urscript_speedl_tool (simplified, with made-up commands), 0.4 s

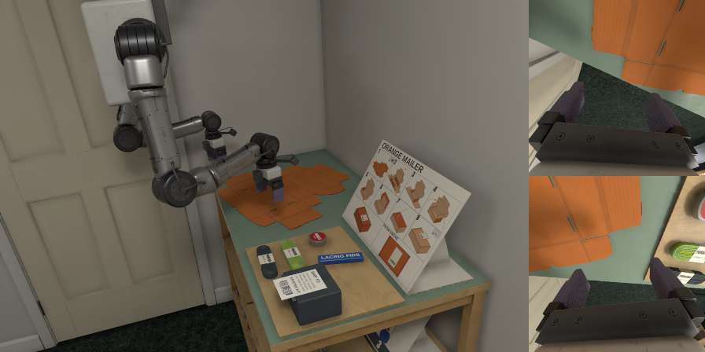R -44 596 1173, 0 100 0, 52 0 -85, 94. L -260 596 1522, 0 100 0, 52 0 -85, 94. Base. Camera 727, -4 41 91, 99 10 0

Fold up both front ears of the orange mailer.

right: speedl(in_tool([-0.006, -0.001, 0.089, 0.01, 0.01, 0.02]), a=5)
right: rq_move(132)
left: speedl(in_tool([-0.001, -0.001, 0.089, 0.00, 0.00, 0.00]), a=5)
left: rq_move(147)
set_base([0.000, 0.000, 0.000])
